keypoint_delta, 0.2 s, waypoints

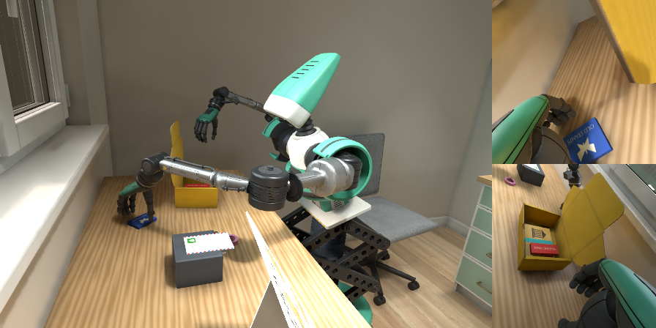R -153 316 1334, 1 100 0, -55 1 -84, 47, tips 15 16 124, 21 78 125, 4 78 126, -12 78 122, -27 80 110. L -318 464 873, 2 100 0, 85 -1 -52, 79, tips 15 0 125, 21 -94 125, 4 -94 125, -13 -94 122, -28 -94 107. Base. Camera 495, 1 31 95, 100 -5 0

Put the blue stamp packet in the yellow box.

R501501500496500496501499503t500500500i500500500l500500500 L501522500495501502503499498t500499500i500501500m500501500r500500500l500499500 B500500500
